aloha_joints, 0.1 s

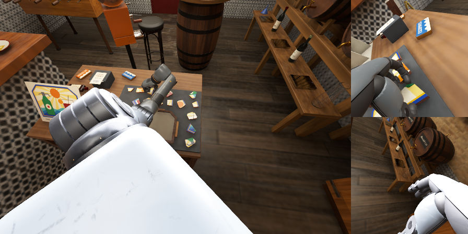R joints 70 78 -31 97 -101 92 -147, 560 -232 1346, 0 0 -100, 100 0 0, 96, tips 17 -13 122, 29 106 123, 6 107 125, -18 107 121. L joints 15 25 20 57 -19 -90 106, 408 644 840, 1 3 -100, 62 -79 -2, 23, tips 17 -19 108, 26 -73 109, 6 -44 71, -13 -41 63. Torso joints 773. Base. Head 47 57. Camera 97 51 1514, 37 40 -84, 73 -68 0
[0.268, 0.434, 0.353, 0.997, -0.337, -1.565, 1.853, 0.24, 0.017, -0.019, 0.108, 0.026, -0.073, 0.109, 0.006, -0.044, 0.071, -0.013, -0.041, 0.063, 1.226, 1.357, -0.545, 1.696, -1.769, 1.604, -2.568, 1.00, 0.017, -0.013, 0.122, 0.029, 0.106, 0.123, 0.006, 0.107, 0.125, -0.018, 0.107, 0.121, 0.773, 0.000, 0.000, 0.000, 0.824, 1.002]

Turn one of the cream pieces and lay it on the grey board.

[0.262, 0.434, 0.360, 1.032, -0.340, -1.590, 1.838, 0.09, 0.018, -0.025, 0.107, 0.026, -0.066, 0.107, 0.006, -0.044, 0.068, -0.013, -0.041, 0.060, 1.226, 1.359, -0.544, 1.696, -1.768, 1.604, -2.568, 1.00, 0.017, -0.013, 0.122, 0.029, 0.106, 0.124, 0.006, 0.107, 0.125, -0.018, 0.107, 0.121, 0.773, 0.000, 0.000, 0.000, 0.823, 1.002]
